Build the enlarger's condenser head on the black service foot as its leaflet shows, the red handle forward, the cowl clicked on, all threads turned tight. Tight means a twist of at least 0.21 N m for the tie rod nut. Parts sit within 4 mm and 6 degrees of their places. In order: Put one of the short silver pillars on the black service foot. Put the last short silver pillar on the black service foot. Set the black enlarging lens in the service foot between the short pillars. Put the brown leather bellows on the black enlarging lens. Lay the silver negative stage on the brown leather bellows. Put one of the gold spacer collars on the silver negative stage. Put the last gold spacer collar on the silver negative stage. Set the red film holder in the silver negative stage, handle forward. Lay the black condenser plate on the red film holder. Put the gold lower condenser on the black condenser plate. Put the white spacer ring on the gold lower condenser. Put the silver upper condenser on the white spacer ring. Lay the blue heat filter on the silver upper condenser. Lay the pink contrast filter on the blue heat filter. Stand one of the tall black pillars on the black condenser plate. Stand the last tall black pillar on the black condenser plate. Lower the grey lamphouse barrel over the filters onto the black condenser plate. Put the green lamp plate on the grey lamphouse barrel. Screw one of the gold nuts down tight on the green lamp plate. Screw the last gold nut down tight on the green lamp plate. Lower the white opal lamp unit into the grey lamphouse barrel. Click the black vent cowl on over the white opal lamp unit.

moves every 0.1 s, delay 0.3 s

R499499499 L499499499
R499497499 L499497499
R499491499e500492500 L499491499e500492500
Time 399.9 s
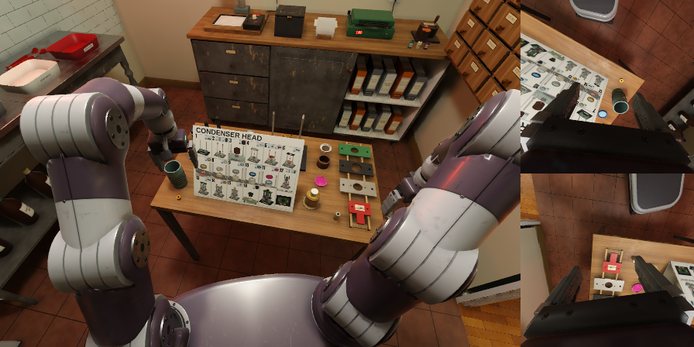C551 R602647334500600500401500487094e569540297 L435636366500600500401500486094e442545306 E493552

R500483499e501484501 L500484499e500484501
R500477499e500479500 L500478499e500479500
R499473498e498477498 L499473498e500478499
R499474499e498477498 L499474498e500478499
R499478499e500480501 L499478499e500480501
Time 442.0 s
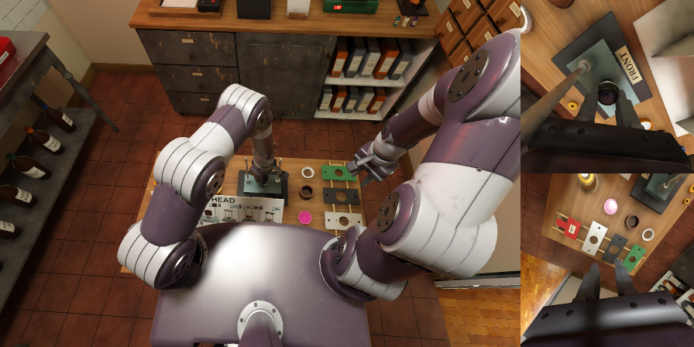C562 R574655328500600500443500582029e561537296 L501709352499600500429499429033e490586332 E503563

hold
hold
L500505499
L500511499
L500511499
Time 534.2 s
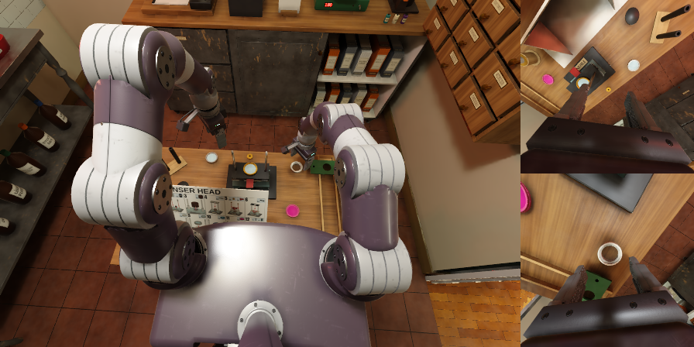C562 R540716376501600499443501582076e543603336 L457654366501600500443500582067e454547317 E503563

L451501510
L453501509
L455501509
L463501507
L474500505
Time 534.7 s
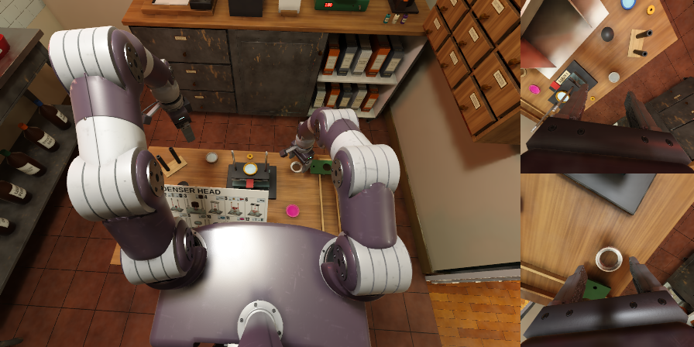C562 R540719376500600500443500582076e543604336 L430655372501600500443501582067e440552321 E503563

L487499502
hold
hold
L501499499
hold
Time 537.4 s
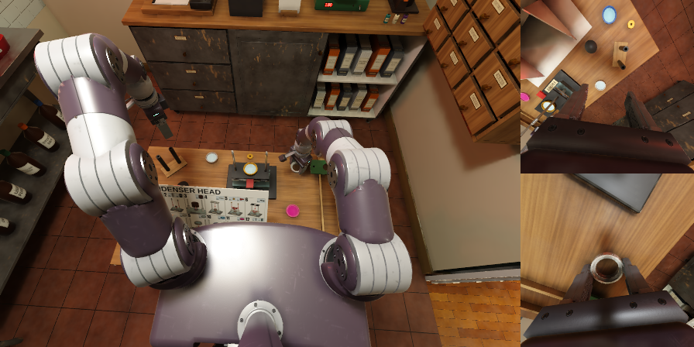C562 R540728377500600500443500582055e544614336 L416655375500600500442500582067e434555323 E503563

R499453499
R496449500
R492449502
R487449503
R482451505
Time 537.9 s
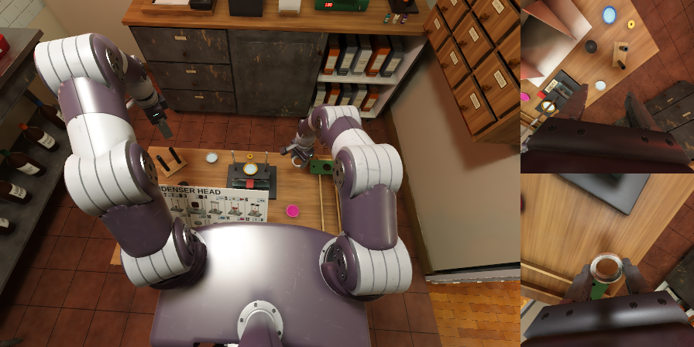C562 R539713377500600501443499582055e543599335 L416655375500600500442500582067e434555323 E503563

R476455507
R469460509
R463466510
R458470510
R457472504
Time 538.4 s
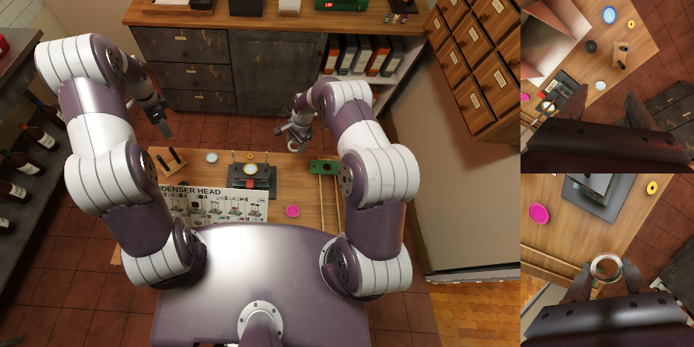C562 R531686380500600501443499582055e539579331 L416655375500600500442500582067e434555323 E503563

R458472495
R461471483
R466472474
R474477471
R480482471
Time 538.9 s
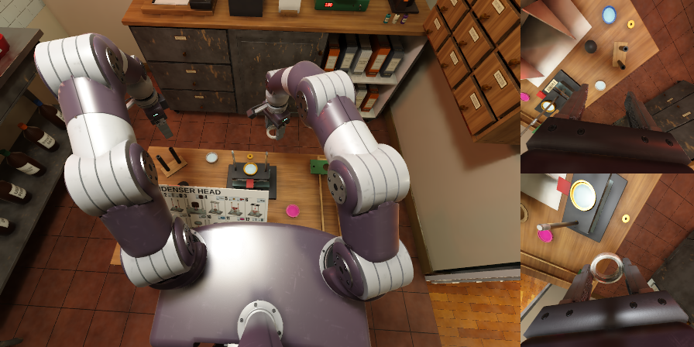C562 R509670383500600500443500582055e527573328 L416655375500600500442500582067e435555322 E503563

R484490472
R486498474
R488508477
R490517480
R493522486500500500500
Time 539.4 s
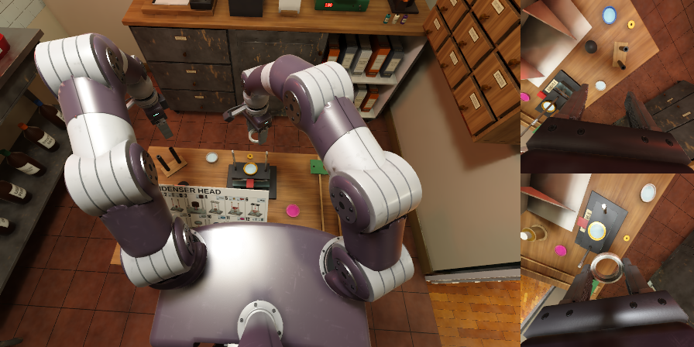C562 R494659369500600501443499582055e521562318 L416655375500600500442500582067e435555323 E503563

R495526490
R497527493
R499528494
R500530496
R500530498
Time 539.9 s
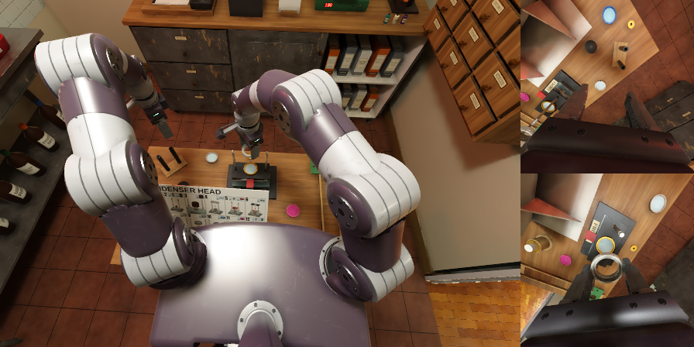C562 R489670359500600500443500582055e516567317 L416655375500600500442500582067e435555323 E503563

R500528499
R501524499
R501513498
R501503499
hold
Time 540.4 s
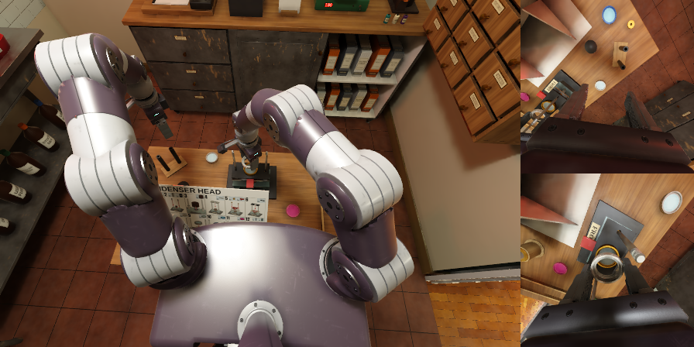C562 R488685358500600500443500582055e513576320 L416655375500600500442500582067e435555323 E503563

hold
hold
hold
hold
R502499499
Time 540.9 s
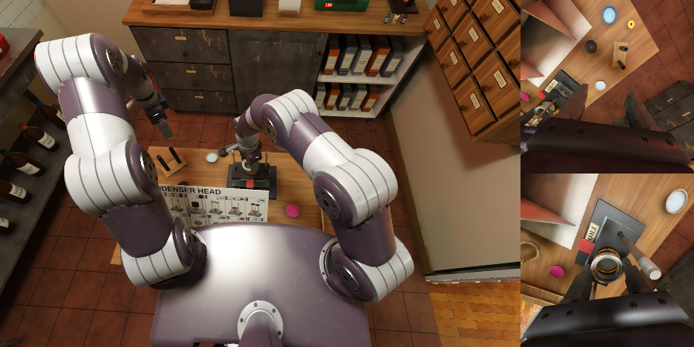C562 R488689358500600500443500582055e513578321 L416655375500600500442500582067e435555323 E503563

hold
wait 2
R502505499
R502511500
R502510500
R502507499
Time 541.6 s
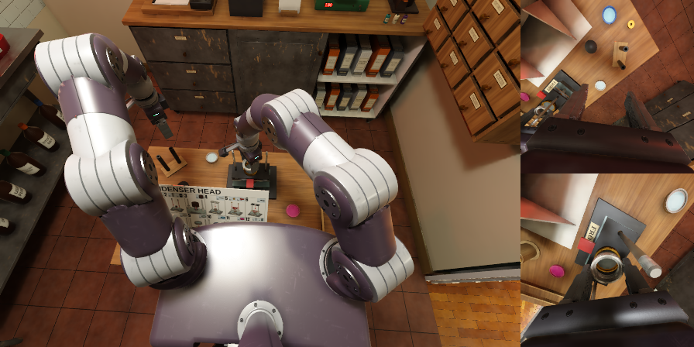C562 R489690358500600500443500582055e513579321 L416655375500600500442500582067e435555323 E503563

R501505499
R501505499
R500506499
R500505499
R501502499
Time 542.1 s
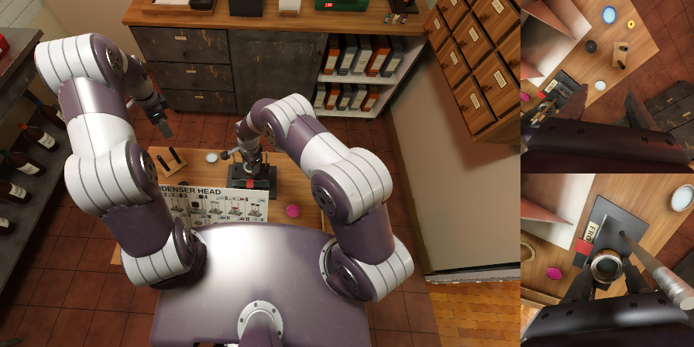C562 R489695359500600500443500582055e512583322 L416655375500600500442500582067e435555323 E503563

hold
hold
R501501499500500500512
hold
hold
hold
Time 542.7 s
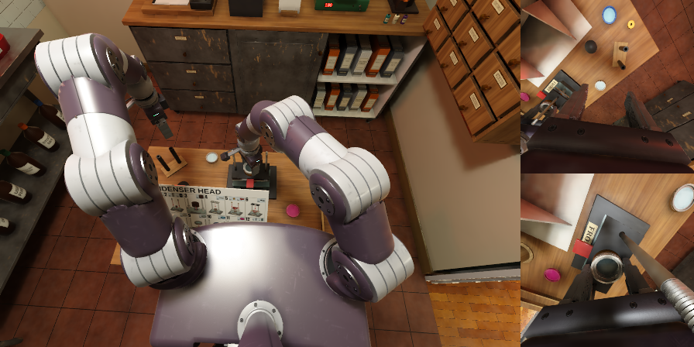C562 R489696359500600500443500582055e512584323 L416655375500600500442500582067e435555323 E503563

R501499498
hold
hold
hold
R501485499 L507511502500500500509
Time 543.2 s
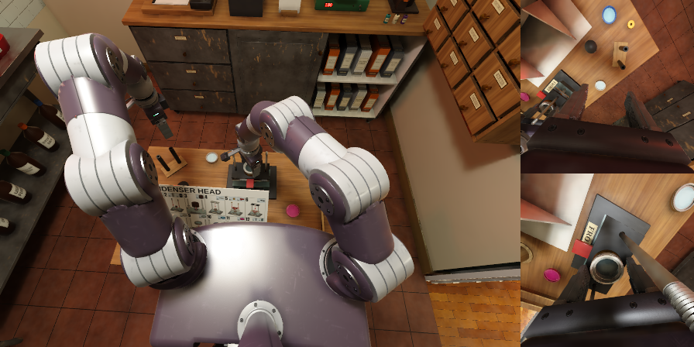C562 R489697358500600500443500582067e512584322 L416655375500600500442500582067e435555323 E503563

R501470499 L513524506
R501458499 L517534508500499500500
R502450499 L520541510501498500500
R506447499 L522545511501496500500
R511448499499501499500 L523545511501494500500
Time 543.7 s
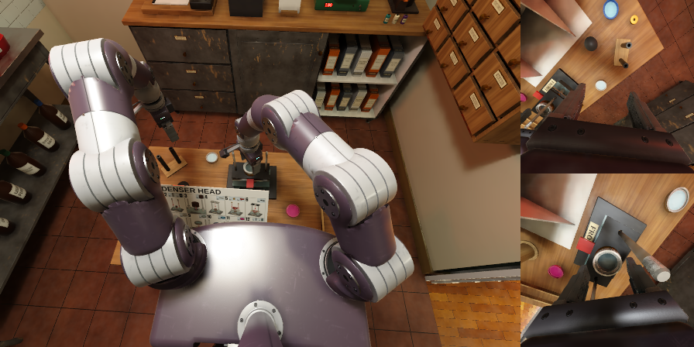C562 R489688358500600501443499582067e513579321 L419663377500600500442500582076e435558326 E503563

R519451500499505499500 L522545511501493500500
R528455500499509500500 L521545510501493500500
R538463500499511500500 L522546511501493500500
R546473501499512499500 L521545511501494500500
R550483502499512499500 L519545509
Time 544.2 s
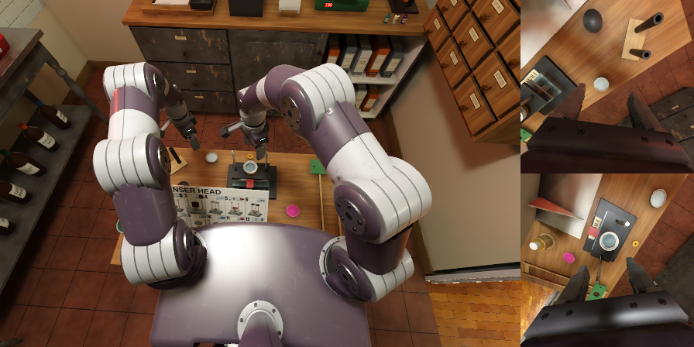C562 R497659359499600501448499586067e523556312 L432691384500600499434501575076e441580339 E503563

R552491502500513499500 L516544508502499500500
R554497501500514499500 L511536506
R555500501500514499500 L507526503
R554502501500513499500 L503513501
R554502501500513499500 L501504499
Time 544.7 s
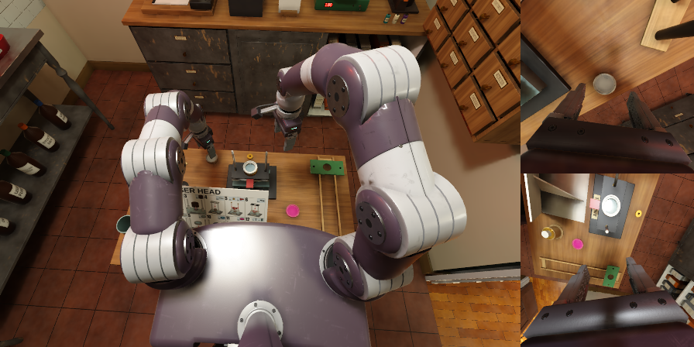C562 R520651361499600501468499595067e534549309 L440713388500600499430501571076e445600344 E503563

R554502501499513499500
R554502501500513499500
R555502502500512499500
R554502501500511499500
R554502501500507499500
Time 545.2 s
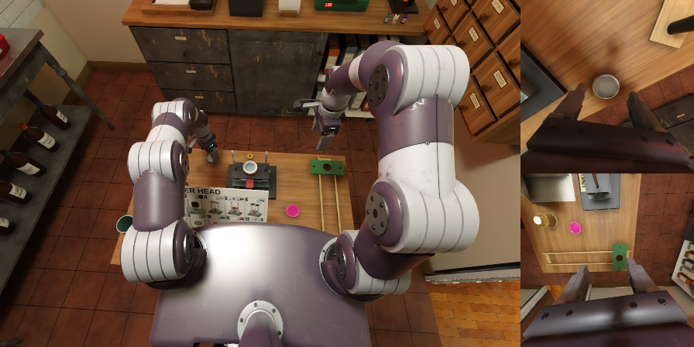C562 R552652363499600500495500600067e550549310 L441718389500600500430500571076e446607344 E503563

R554502501500503499500
R554502502
R554502501
R553502501
R550502501
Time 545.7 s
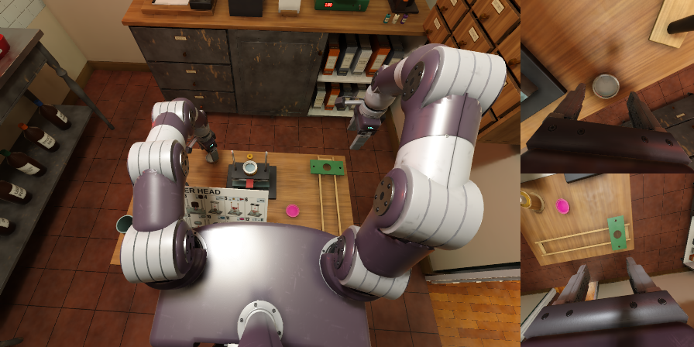C562 R580654365499600500506500600067e565553313 L441718389500600500430500571076e446607344 E503563

R541502501
R530501500
R516500499
hold
hold
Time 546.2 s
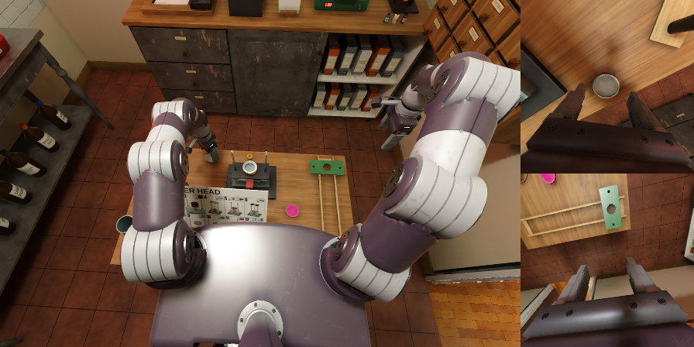C562 R602655366499600500505500600067e575558315 L441718389500600500430500571076e445607344 E503563

hold
hold
hold
R499499499
hold
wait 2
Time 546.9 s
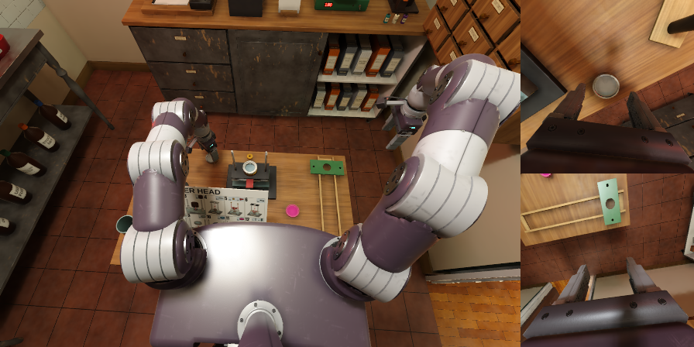C562 R605655366500600500506500600067e577559315 L441718389500600500430500571076e445607344 E503563

L501509499
L502519499499499500500
L501523499
L500520499
L500511498
L500502499
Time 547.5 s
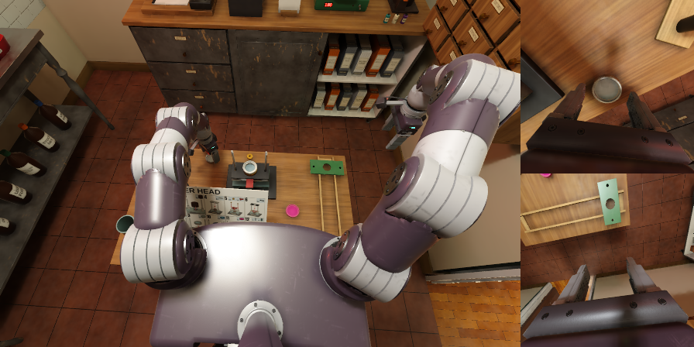C562 R605655366500600500506500600067e577559315 L442725389500600499429501570076e446615344 E503563

hold
hold
L499499499501500500460
L499499499501500500460
L500499499500500500460
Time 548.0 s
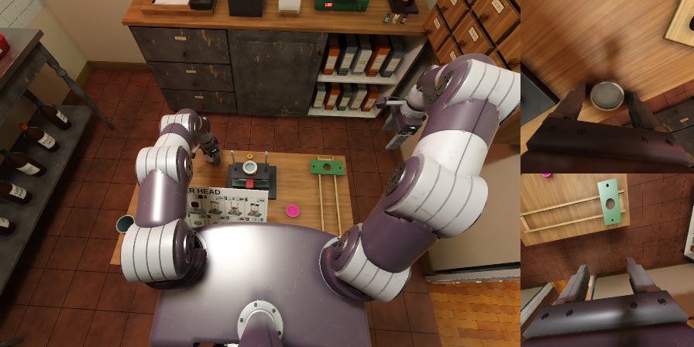C562 R605655366500600500506500600067e577559315 L442728389500600499429501570076e446618344 E503563

L500499499500500500490
L500497499500500500490
L500486499500500500490
L502473499
L510462500
L519456500
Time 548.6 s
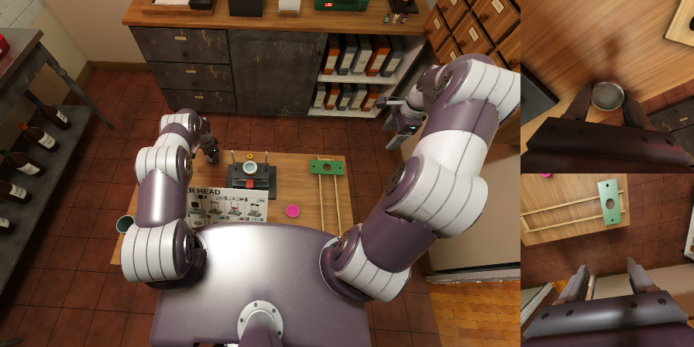C562 R605655366500600500506500600067e577559315 L442728389500600500429500570055e446615344 E503563

L530457501
L539463502
L544470502
L547474500
L546474492
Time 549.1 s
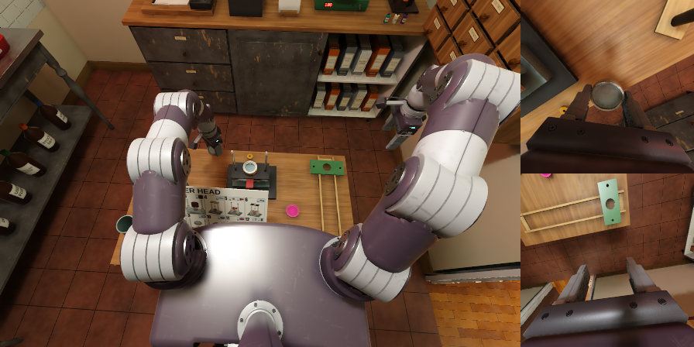C562 R605655366500600500506500600067e577559315 L452707390500600501429499570055e454595344 E503563

L543473483
L537473472
L529474464
L521477461
L514482462
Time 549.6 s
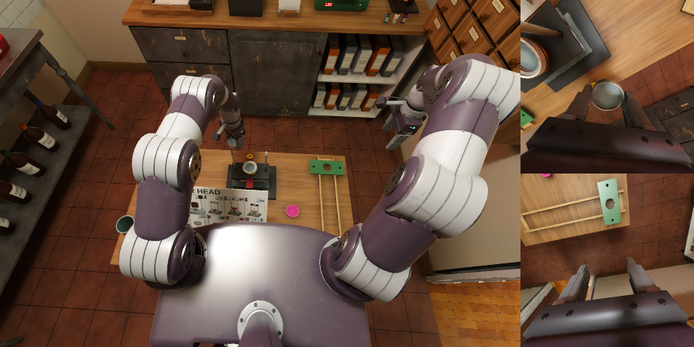C562 R605655366500600500506500600067e577559315 L476693386499600501429499570055e468581338 E503563

L510487468
L508491474
L506495477
L506499479
L504505483
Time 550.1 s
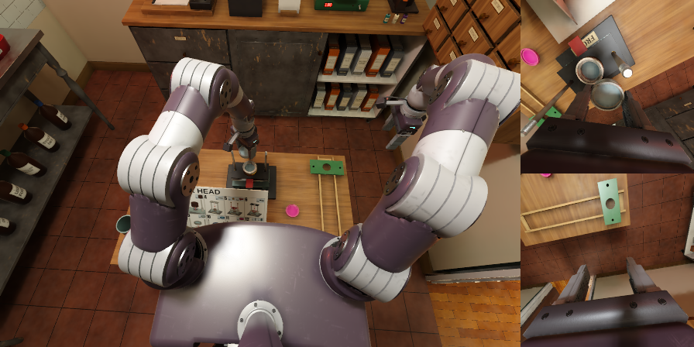C562 R605655366500600500506500600067e577559316 L486683368500600501429499570055e474567329 E503563

L503510487
L501508493
hold
hold
hold
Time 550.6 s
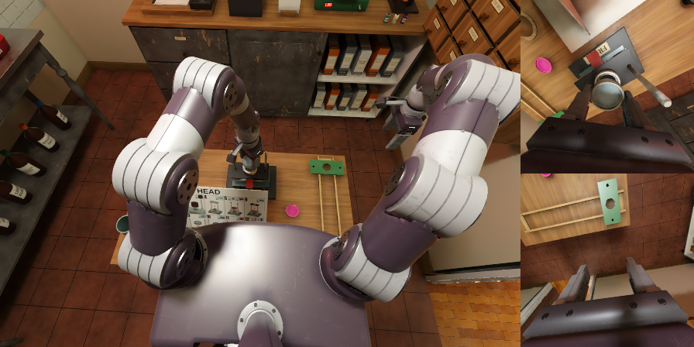C562 R605655366500600500506500600067e577559316 L489685360500600500429500570055e476567327 E503563

hold
hold
L498499499
hold
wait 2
L498505500
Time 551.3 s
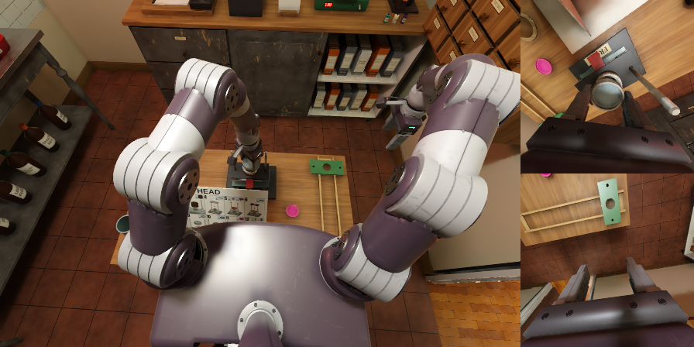C562 R605655366500600500506500600067e577559315 L488686359500600500429500570055e476567327 E503563

L498510501
L499510501
L499508500
L499507499
L499507499
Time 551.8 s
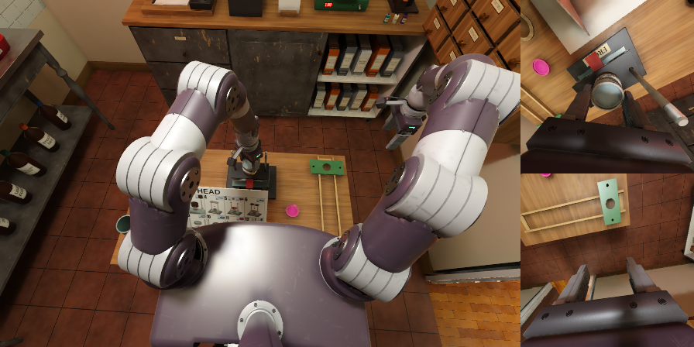C562 R605655366500600500506500600067e577559315 L488690360500600500429500570055e476570328 E503563

L499504499
hold
hold
L499499499500500500521
hold
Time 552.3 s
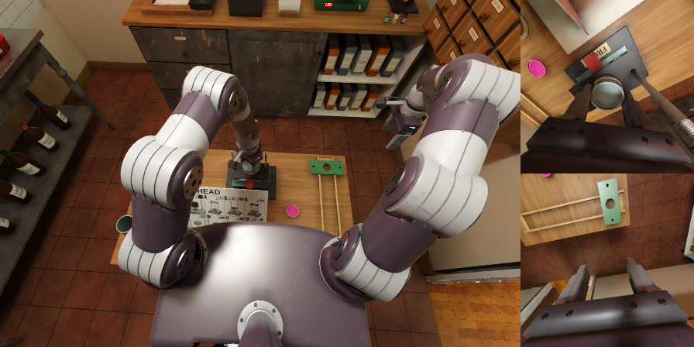C562 R605655366500600500506500600067e577559315 L488693360500600500429500570055e477573329 E503563

hold
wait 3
L499485499
L499469499
L499456498
L497449498
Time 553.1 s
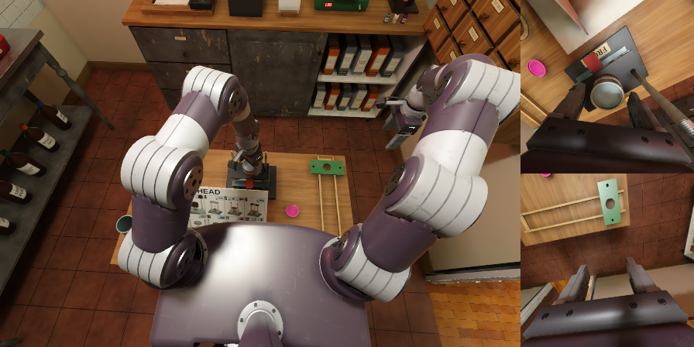C562 R605655366500600500506500600067e577559315 L488693360500600500429500570076e477573329 E503563

L493447500
L487449503
L475457505
L462468508
L453485511
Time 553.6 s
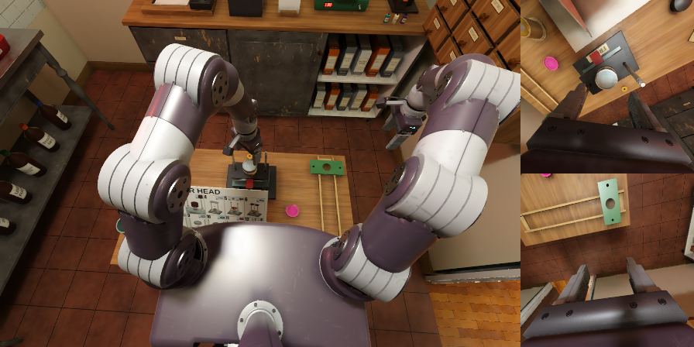C562 R605655366500600500506500600067e577559316 L487669360500600501429499570076e472555320 E503563

L449502512
L449513513
L450519512
L450523508
L450524504
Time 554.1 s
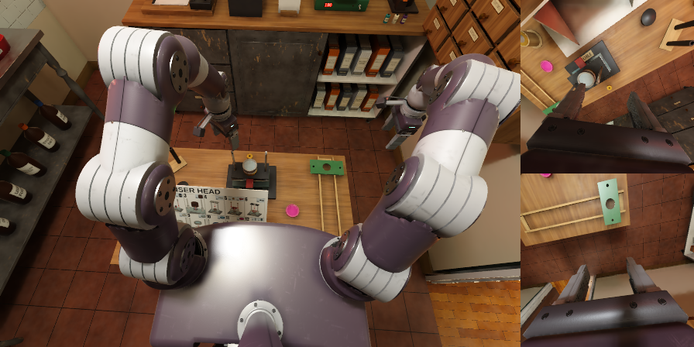C562 R605655366500600500506500600067e577559316 L467657365501600500429500570076e460548317 E503563

L450524501
L450524498
L451524494
L451525490
L452524486
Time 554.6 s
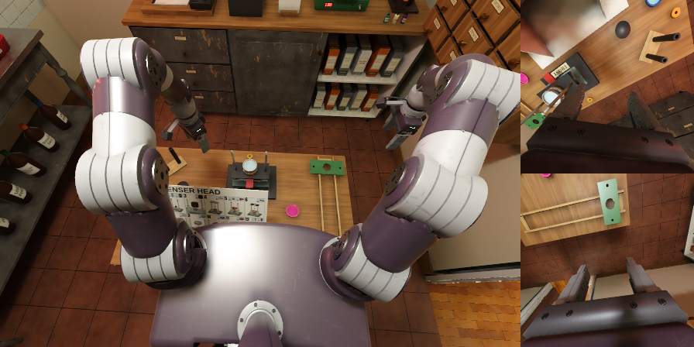C562 R605655366500600500506500600067e577559315 L438670369501600499429501570076e442559326 E503563

L453524482
L455524479
L456524476
L458525475
L459527475
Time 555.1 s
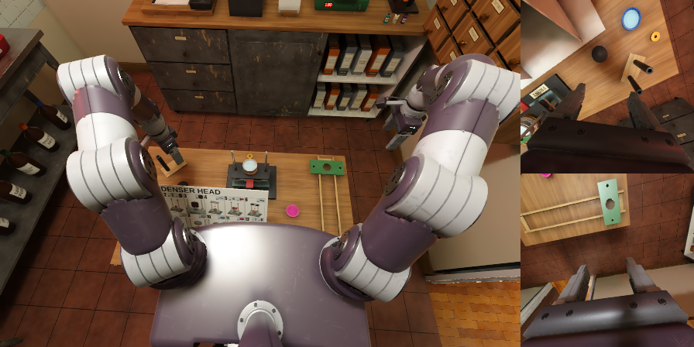C562 R605655366500600500506500600067e577559315 L412684362501600500429501570076e425569326 E503563

L461531477
L464535478
L469539481
L476541485
L486536490
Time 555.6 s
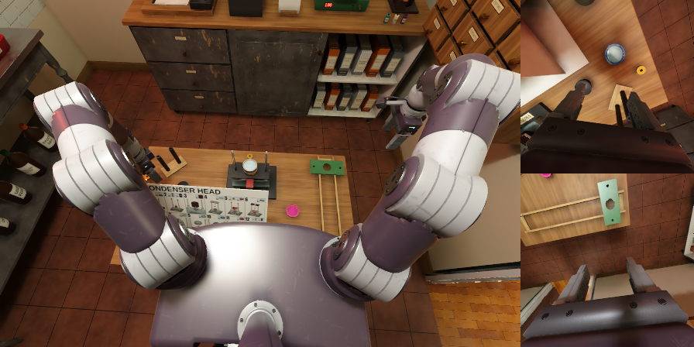C562 R605655366500600500506500600067e578559316 L392698351501600500429501570076e412579323 E503563

L493528494
L498515497
L500504499
hold
hold
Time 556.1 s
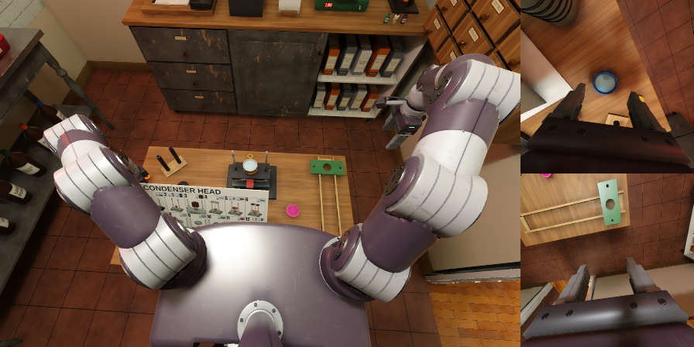C562 R605655366500600500506500600067e578559315 L381718344501600500429501570076e403597321 E503563

L500499499
hold
hold
L501499499
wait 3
L503509499500501500500
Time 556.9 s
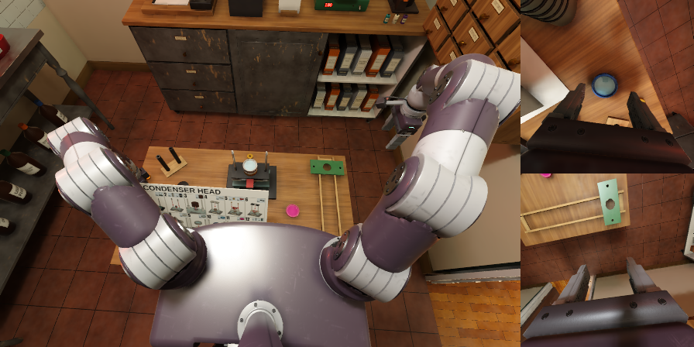C562 R605655366500600500506500600067e578559315 L381719344500600500429500570076e403599322 E503563

L504520498
L503522498
L502519499
L501511499
L501503499501500501500
hold
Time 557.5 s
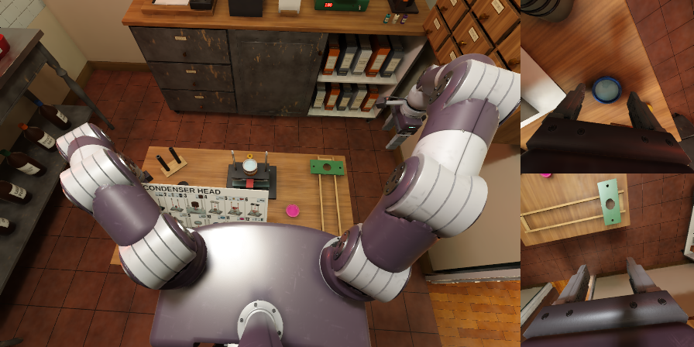C562 R605655366500600500506500600067e578559315 L383727344500600499430501571076e403607322 E503563

hold
L500499499500500500460
L500499499500500500460
L500499499500500500460
L501499499500500500490
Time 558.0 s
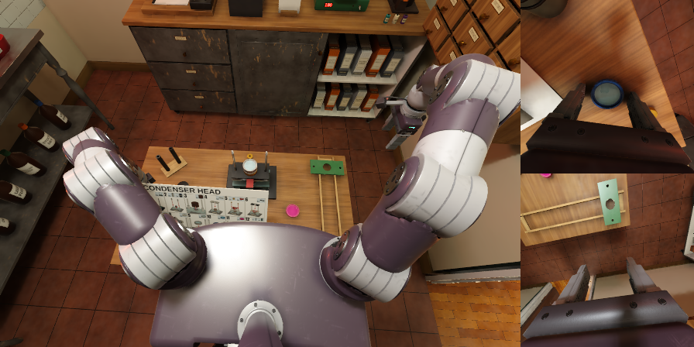C562 R605655366500600500506500600067e578559316 L383729344500600500430500571076e403608322 E503563

L501497500500500500490
L505489502500500500490
L511480505
L521473511
L531469517
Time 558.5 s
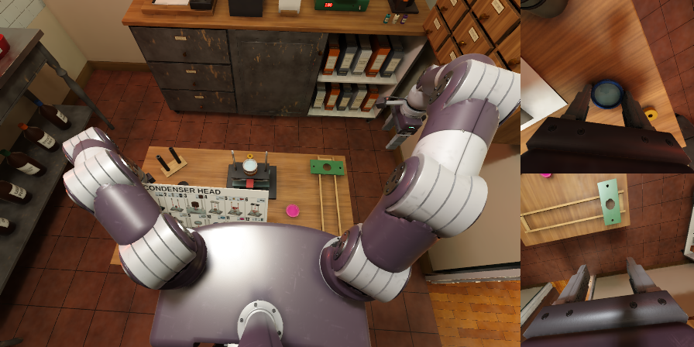C562 R605655366500600500506500600067e578559315 L383729344500600500430500571055e403607322 E503563

L536467520
L536467520
L536467520
L536467520
L537467520
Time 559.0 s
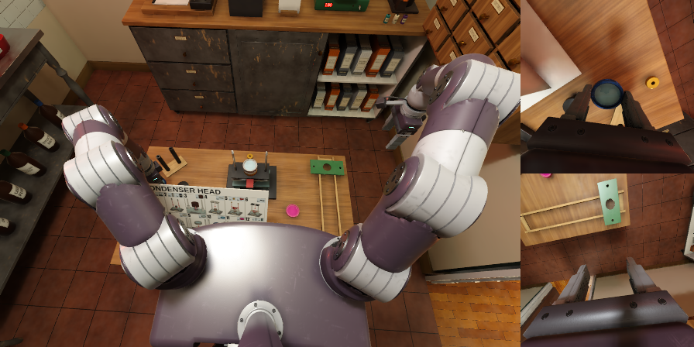C562 R605655366500600500506500600067e578559315 L395714351499600500430499571055e412593328 E503563

L537467519
L538466517
L539465514
L539466511
L539466508
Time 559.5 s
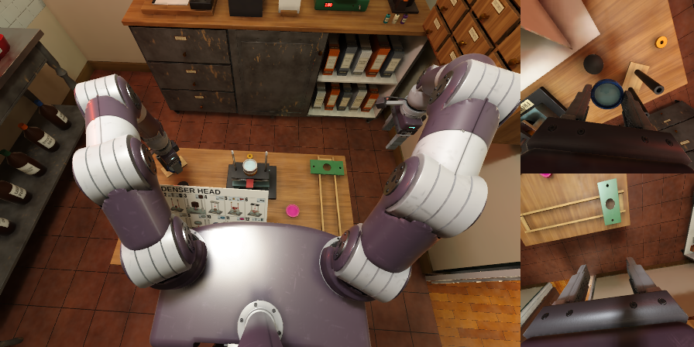C562 R605655366500600500506500600067e577559315 L415696363499600500430499571055e428577331 E503563

L540465505
L541465502
L541466499
L540466496
L540466493
